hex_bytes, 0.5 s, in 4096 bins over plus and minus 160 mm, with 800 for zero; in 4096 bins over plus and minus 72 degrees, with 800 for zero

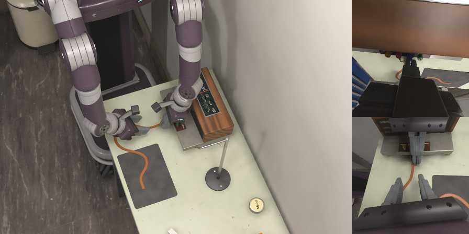R -68 1731 915, 57 73 37, 54 1 -84, 40. L 13 1752 933, -33 94 -9, 24 0 -97, 3. Camera 1782, 2 88 48, 100 -3 0

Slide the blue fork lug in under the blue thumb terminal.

80180080180080080091C8148018227F57FE807DB4
